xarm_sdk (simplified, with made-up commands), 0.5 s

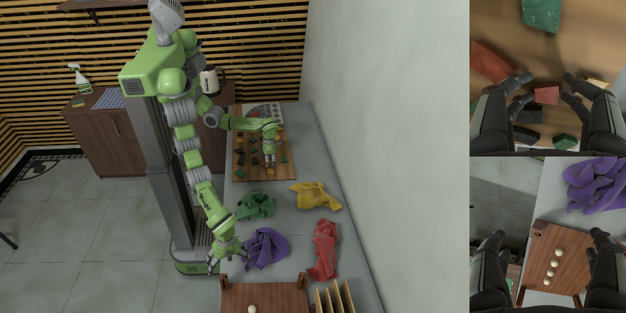R 244 -606 179, 0 0 -100, 96 28 0, 126, tips 18 -74 147, 18 74 147, -18 74 147, -18 -74 147. L 446 55 32, 0 0 -100, 16 -99 0, 45, tips 18 31 146, 18 -30 146, -18 -30 147, -18 31 146. Base. Camera 325 -1084 1129, -4 74 -68, 100 0 -6
right.set_servo_cartesian([243.9, -606.2, 178.8, 179.8, 0.1, 106.5])
right.set_gripper_position(850)
right.move_thumb(18.4, -73.9, 146.7)
right.move_index(18.4, 73.7, 146.7)
right.move_middle(-18.4, 73.7, 146.7)
right.move_ring(-18.4, -73.7, 146.7)
left.set_servo_cartesian([446.2, 55.4, 32.1, 179.8, 0.1, 9.0])
left.set_gripper_position(304)
left.move_thumb(18.3, 30.8, 146.5)
left.move_index(18.4, -30.3, 146.4)
left.move_middle(-18.4, -30.5, 146.8)
left.move_ring(-18.4, 30.6, 146.5)
base.move(0.0, 0.0, 0.0)

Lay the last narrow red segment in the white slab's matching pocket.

right.set_servo_cartesian([243.8, -606.2, 178.8, 179.8, 0.1, 106.5])
right.move_index(18.4, 73.6, 146.7)
right.move_middle(-18.4, 73.6, 146.7)
right.move_ring(-18.4, -73.6, 146.7)
left.set_servo_cartesian([446.0, 55.4, 31.4, 179.8, 0.0, 9.0])
left.set_gripper_position(234)
left.move_thumb(18.3, 25.8, 146.5)
left.move_index(18.4, -25.3, 146.4)
left.move_middle(-18.4, -25.5, 146.8)
left.move_ring(-18.4, 25.7, 146.5)
base.move(0.1, -0.1, 0.0)
